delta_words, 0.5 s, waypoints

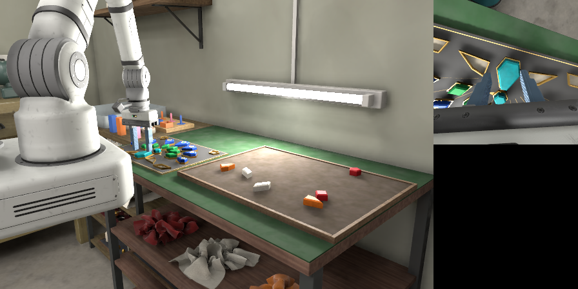R -252 313 1116, 0 100 0, -89 0 45, 45. Base. Camera 355, -1 27 96, 100 3 0

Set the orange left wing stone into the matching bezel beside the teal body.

R right 160 up 26 near 96 cw 24 close 7 B500500500
